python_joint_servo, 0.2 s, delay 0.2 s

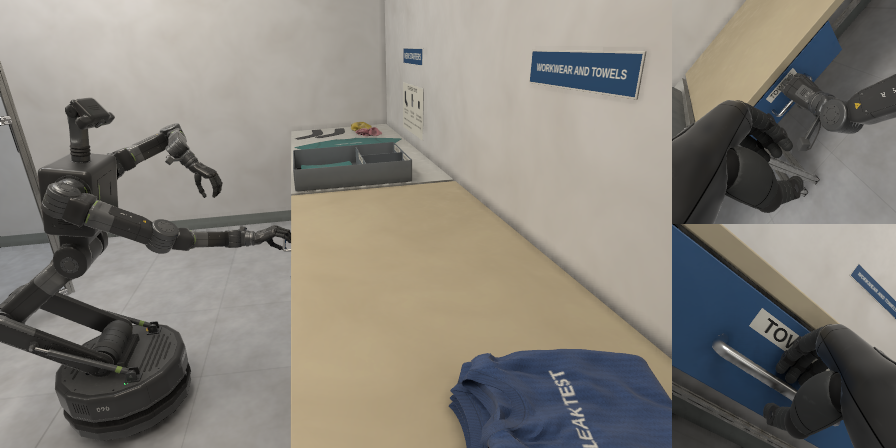R joints 68 -3 -81 37 -43 -44 114, 773 10 696, 75 0 -67, 67 0 75, 33, tips 15 22 124, 21 72 125, 4 67 124, -13 71 121, -28 73 109. L joints 119 47 -97 126 68 -69 66, 475 103 913, 5 -2 -100, -94 34 -5, 30, tips 15 -25 124, 21 -69 125, 4 -69 125, -12 -69 121, -28 -71 109. Torso joints 167. Base. Camera 821 -1709 1458, 9 92 -37, 99 -12 -6
right.servo_j([1.184, -0.057, -1.420, 0.646, -0.747, -0.772, 1.988])
right.gripper.move(0.033)
right.move_thumb(0.015, 0.022, 0.124)
right.move_index(0.021, 0.072, 0.125)
right.move_middle(0.004, 0.067, 0.124)
right.move_ring(-0.013, 0.071, 0.121)
right.move_little(-0.028, 0.073, 0.109)
left.servo_j([2.075, 0.813, -1.686, 2.202, 1.183, -1.205, 1.160])
left.gripper.move(0.030)
left.move_thumb(0.015, -0.025, 0.124)
left.move_index(0.021, -0.069, 0.125)
left.move_middle(0.004, -0.069, 0.125)
left.move_ring(-0.012, -0.069, 0.121)
left.move_little(-0.028, -0.071, 0.109)
torso.move(0.167)
base.move(0.000, 0.000, 0.000)

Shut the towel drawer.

right.servo_j([1.186, -0.057, -1.418, 0.639, -0.743, -0.766, 1.984])
right.gripper.move(0.039)
right.move_thumb(0.015, 0.023, 0.124)
right.move_middle(0.004, 0.083, 0.127)
left.servo_j([2.074, 0.813, -1.686, 2.201, 1.183, -1.204, 1.159])
left.move_index(0.021, -0.070, 0.126)
left.move_middle(0.004, -0.070, 0.125)
left.move_ring(-0.012, -0.070, 0.121)
left.move_little(-0.028, -0.071, 0.110)
